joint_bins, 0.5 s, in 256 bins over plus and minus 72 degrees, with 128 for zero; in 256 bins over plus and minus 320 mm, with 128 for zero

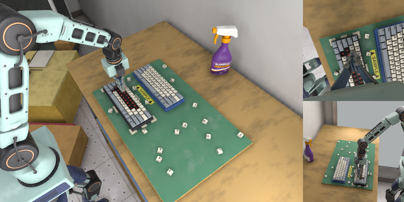R joints -6 23 15 110 2 44 -71, 459 183 1031, 2 14 -99, 100 0 2, 0. Torso joints 420. Base. Camera 243 -511 1754, 30 56 -77, 83 -55 -8

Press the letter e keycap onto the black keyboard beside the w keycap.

129 124 129 126 129 133 128 0 128 128 128 128
